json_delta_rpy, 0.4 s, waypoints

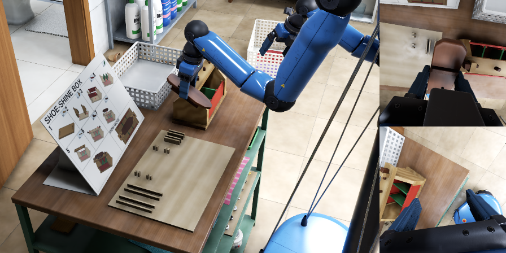R 398 -186 201, 42 4 -91, -56 -78 -29, 94. L 526 202 199, 14 1 -99, 18 -98 2, 53. Base. Camera -273 1386 1152, 44 -66 -61, -83 -56 1

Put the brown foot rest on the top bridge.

{"right": {"position": {"x": -0.2, "y": 0.0, "z": 0.1}}, "left": {"position": {"x": 14.4, "y": -43.1, "z": 15.8}, "rotation": {"roll": -8.4, "pitch": 2.4, "yaw": 23.6}, "grip": 0.46}, "base": {"forward": 0.1, "left": 0.0, "turn_left": 0.0}}
